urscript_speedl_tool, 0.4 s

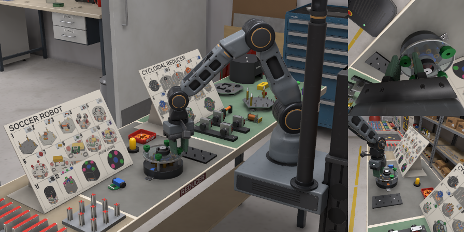R 5 806 1705, 1 100 0, -90 1 -43, 30. Base. Camera 899, -1 37 93, 100 2 0

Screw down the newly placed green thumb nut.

speedl(in_tool([-0.001, -0.001, 0.001, 0.00, 0.01, -1.14]), a=5)
rq_move(207)
set_base([0.000, 0.000, 0.000])
